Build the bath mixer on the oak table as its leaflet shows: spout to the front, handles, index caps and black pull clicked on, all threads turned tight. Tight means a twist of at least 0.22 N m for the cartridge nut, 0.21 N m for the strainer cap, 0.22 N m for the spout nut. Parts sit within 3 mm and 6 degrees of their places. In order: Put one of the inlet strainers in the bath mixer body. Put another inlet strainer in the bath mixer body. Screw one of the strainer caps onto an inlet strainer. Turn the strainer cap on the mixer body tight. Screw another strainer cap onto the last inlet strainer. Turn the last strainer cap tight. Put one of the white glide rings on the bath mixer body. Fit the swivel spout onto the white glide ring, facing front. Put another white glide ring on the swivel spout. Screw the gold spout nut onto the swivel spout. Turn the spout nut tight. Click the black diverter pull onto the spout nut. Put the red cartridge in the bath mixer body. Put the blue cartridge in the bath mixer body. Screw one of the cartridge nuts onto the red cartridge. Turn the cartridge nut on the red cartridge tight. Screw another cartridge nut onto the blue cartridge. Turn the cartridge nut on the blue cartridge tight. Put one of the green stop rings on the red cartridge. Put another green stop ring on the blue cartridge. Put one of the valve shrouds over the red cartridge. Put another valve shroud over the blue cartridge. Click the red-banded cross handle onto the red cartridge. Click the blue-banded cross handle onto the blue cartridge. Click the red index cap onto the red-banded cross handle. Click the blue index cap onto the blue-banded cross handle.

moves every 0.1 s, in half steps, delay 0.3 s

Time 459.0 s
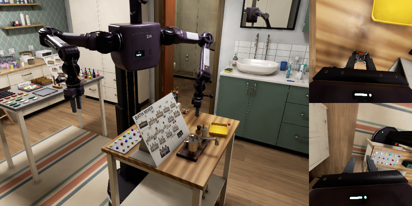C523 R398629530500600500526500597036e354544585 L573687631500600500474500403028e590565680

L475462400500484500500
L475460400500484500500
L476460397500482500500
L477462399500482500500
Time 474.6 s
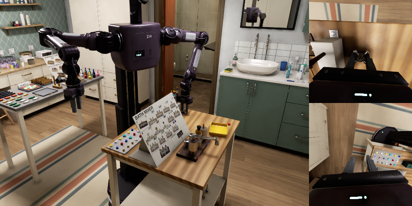C523 R398629530500600500526500597036e354545585 L556699670500600500583500444028e583563697

L516458398500520500500
L516460391500522500500
L514462390500524500500
L515464392500526500500
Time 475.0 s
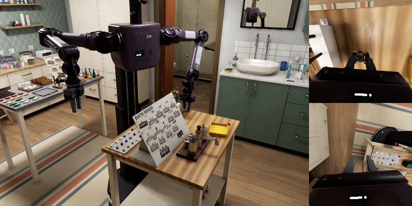C523 R398629530500600500526500597036e354545585 L559689651500600500575500434028e584561696

L516464391500526500500
L516462393500526500500
L516462393502526499500
L516462391500526500500
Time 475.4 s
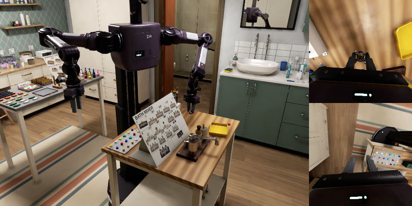C523 R398629529500600500526500597036e354544585 L563680626500600500561500421028e589567682

L516462391500526500500
L515462392499524498500
L515462392499522498500
L517464395500520500500
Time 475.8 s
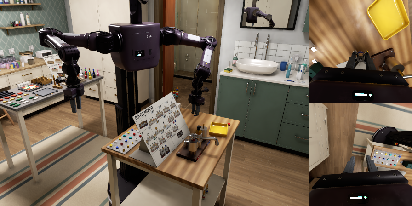C523 R398629529500600500526500597036e354544585 L566672602500600500544501410028e593570662

L516470398500518500500
L512482414499514498500
L511494434499510498500
L507506462
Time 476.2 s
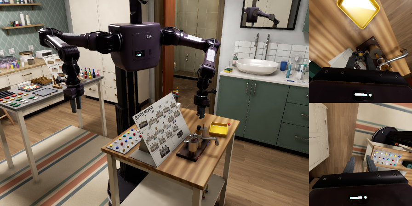C523 R398629529500600500526500597036e354544586 L570665577500600501529501404028e591569643

L503514486
L502512499
hold
hold
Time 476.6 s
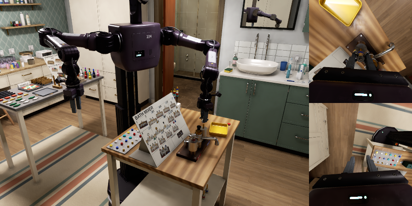C523 R398629529500600500526500597036e354544586 L571666567500600500525500403028e589570634

hold
hold
hold
hold
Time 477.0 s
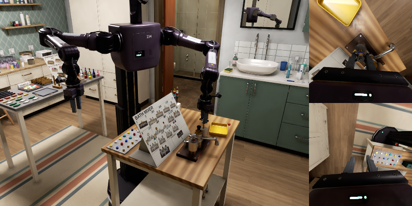C523 R398629529500600500526500597036e354544586 L572666567500600500525500403028e588571633

hold
hold
L500498504
L501498506
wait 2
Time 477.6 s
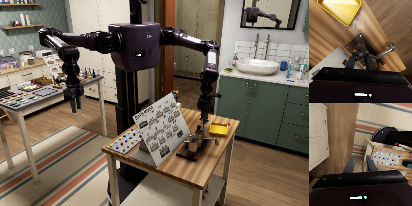C523 R398629529500600500526500597036e354544586 L572666567500600500525500403028e588571634

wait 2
L499500503498496501500
L500502504
L502506503500498500500
L501508502
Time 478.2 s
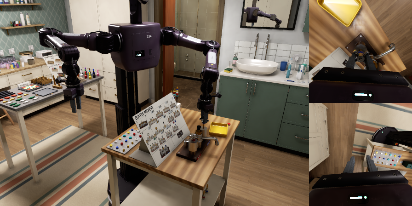C523 R398629529500600500526500597036e354544586 L572666567500600500525500403028e589571634

L499508503
L499508503
L502508503
L501510506
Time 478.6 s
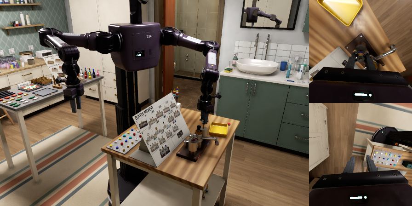C523 R398629529500600500526500597036e354544586 L572668568500600500527500404028e588571634

L501510506
L501510506
L501510506
L501508506
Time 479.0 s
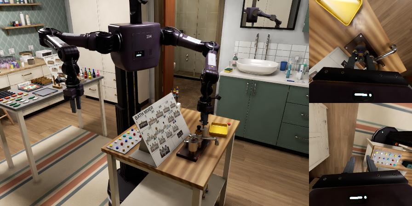C523 R398629529500600500526500597036e353544586 L572670567500600500527500404028e588573634

L501508506
L501510506
L501510506
L501506506
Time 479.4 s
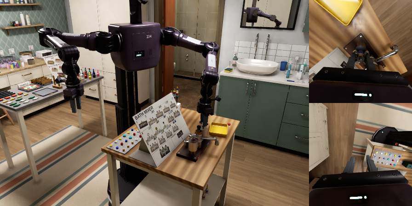C523 R398629529500600500526500597036e353544586 L572672567500600499527499404028e588574634

hold
L503500505
hold
hold
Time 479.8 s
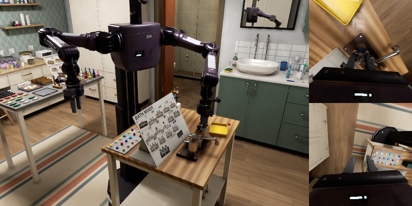C523 R398629529500600500526500597036e353544586 L571674567500600499527499404028e587574633

L503504505502500499490
L503508505
L503512505
L501514506
L503518508
L503522508
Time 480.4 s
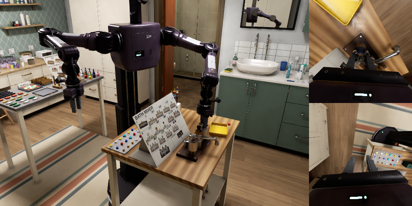C523 R398629529500600500526500597036e354544586 L571674567500600500527500404028e587574633

hold
hold
hold
L504510507
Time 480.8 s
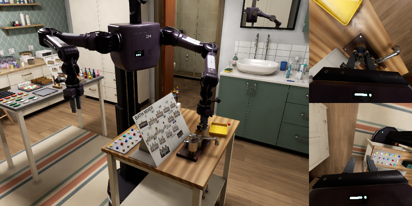C523 R397629530500600500526500597036e354544585 L571675567500600499527499404028e587575633

L504502507
L503496505
L503494505
hold
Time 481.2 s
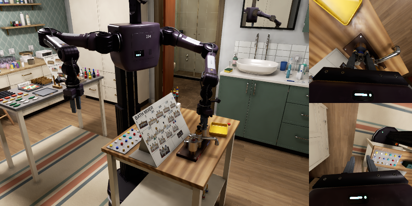C523 R398629529500600500526500597036e354545585 L571675567500600499527499404028e587575633

hold
hold
hold
L500498504500500500500
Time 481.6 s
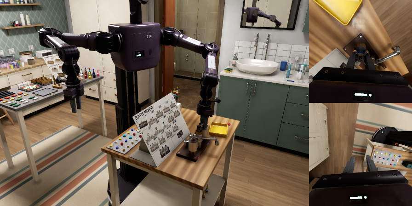C523 R398629529500600500526500597036e353545586 L571675567500600499527499404028e587575633

hold
hold
hold
L499498503
hold
hold
hold
L500498504500500500513
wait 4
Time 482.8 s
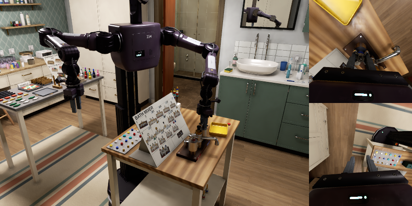C523 R398629529500600500526500597036e354544586 L571675567500600499527499404028e587575633

hold
hold
L501488502
L502472503
L506456510
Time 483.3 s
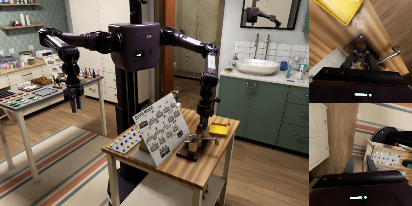C523 R398629529500600500526500597036e354544586 L571674567500600499527499404041e587575633

L512448516
L527460528501500502500
L546482547501500502497
L565508566500502500500
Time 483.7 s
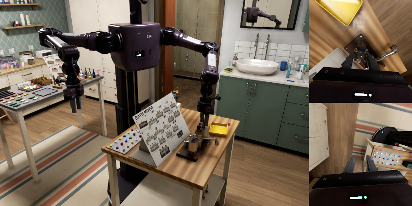C523 R398629529500600500526500597036e353544586 L572667568500600499527499404041e589571636

L577526577
L580538582500502500500
L579542580500502500497
L579542580500502500500e502496548
